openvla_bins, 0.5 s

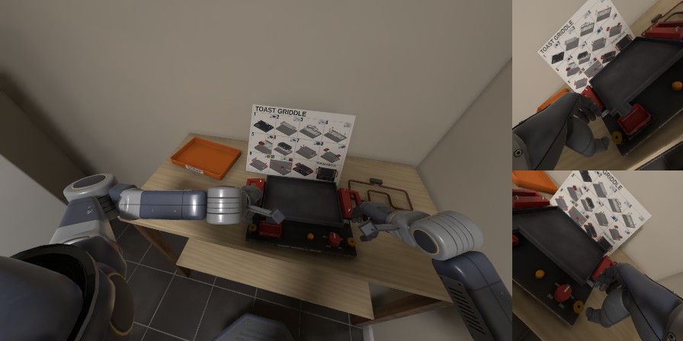R 306 170 541, 0 69 72, 2 -72 69, 41, tips 15 19 125, 21 75 126, 4 75 125, -13 74 121, -28 77 109. L -10 134 576, 2 69 72, -29 69 -66, 41, tips 15 -19 125, 21 -75 126, 4 -74 125, -13 -74 121, -28 -76 110. Base. Camera 627, 0 -70 -71

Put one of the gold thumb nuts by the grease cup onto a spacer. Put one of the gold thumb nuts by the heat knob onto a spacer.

123 149 135 126 143 143 108 128 128 128 128 128 128 128 128 128 128 128 128 128 128 128 130 149 134 126 113 113 108 128 128 128 128 128 128 128 128 128 128 128 128 128 128 128 128 128 128
